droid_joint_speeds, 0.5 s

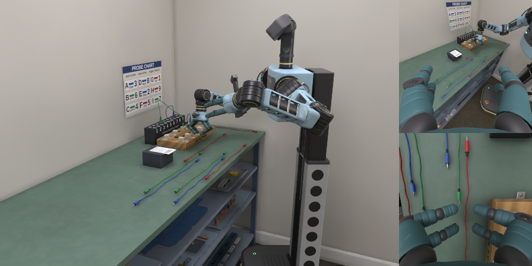R joints 32 39 -36 109 57 -98 68, 461 -176 99, 8 18 -98, 91 -42 0, 21, tips 19 -18 110, 19 19 109, -19 18 109, -19 -18 109. L joints 139 106 -111 82 -37 103 -160, 362 461 391, 31 -86 -41, -94 -34 0, 112, tips 19 66 131, 19 -66 131, -19 -66 131, -19 66 131. Torso joints 772. Base. Camera 442 1759 685, 1 -96 -28, -100 -1 0

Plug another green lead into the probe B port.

[0.02, -0.12, -0.20, -0.10, -0.17, -0.05, 0.08, 0.81, 0.000, 0.000, 0.000, 0.000, 0.000, 0.000, 0.000, 0.000, 0.000, 0.000, 0.000, 0.000, 0.00, 0.00, 0.00, 0.00, 0.00, 0.00, 0.00, 0.00, 0.000, 0.000, 0.000, 0.000, 0.000, 0.000, 0.000, 0.000, 0.000, 0.000, 0.000, 0.000, 0.000, 0.000, 0.000, 0.000]
